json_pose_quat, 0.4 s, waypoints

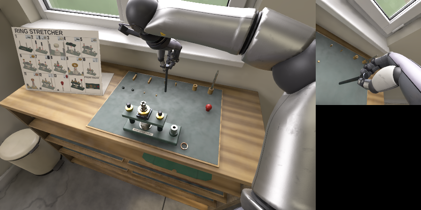R 524 -133 1061, 0 0 -100, 56 -83 0, 8, tips 13 28 104, 20 48 105, 6 49 105, -9 36 47. Base. Head -12 49. Camera 128 -18 1337, 65 -14 -75, -21 -98 0
{"arm": {"position": [0.524, -0.133, 1.061], "rotation": [0.002, 0.957, 0.291, 0.001], "gripper": 0.008, "thumb": [0.013, 0.028, 0.104], "index": [0.020, 0.048, 0.105], "middle": [0.006, 0.049, 0.105], "ring": [-0.009, 0.036, 0.047]}, "base": [0.000, 0.000, 0.000], "head": [-0.211, 0.847]}

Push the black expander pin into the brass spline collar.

{"arm": {"position": [0.464, -0.039, 1.097], "rotation": [0.001, 0.939, 0.343, -0.001], "gripper": 0.000, "thumb": [0.014, 0.037, 0.102], "index": [0.019, 0.043, 0.103], "middle": [0.005, 0.045, 0.103]}}
